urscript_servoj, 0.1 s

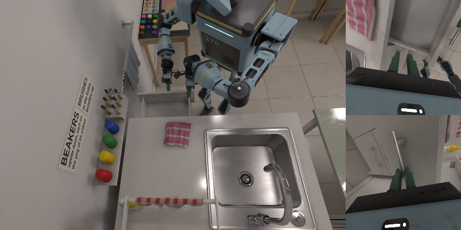R joints 11 54 -45 110 -6 -5 -46, 385 -194 803, 68 61 -42, 32 27 91, 12. L joints 96 10 -95 113 62 -100 54, 392 6 981, 37 15 -92, -67 -64 -37, 20. Torso joints 494. Base. Camera 858 438 1975, -27 -37 -89, -66 75 -11
servoj([0.2002, 0.9407, -0.7881, 1.9244, -0.1113, -0.0927, -0.7997]) # right
rq_move(228) # right
servoj([1.6806, 0.1764, -1.6554, 1.9647, 1.0768, -1.7502, 0.9369]) # left
rq_move(208) # left
set_torso([0.494])
set_base([0.000, 0.000, 0.0000])

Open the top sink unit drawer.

servoj([0.1565, 0.9564, -0.7527, 1.9332, -0.1208, -0.0719, -0.7986]) # right
rq_move(237) # right
servoj([1.6806, 0.1740, -1.6555, 1.9640, 1.0770, -1.7514, 0.9382]) # left
set_base([0.000, 0.000, -0.0001])
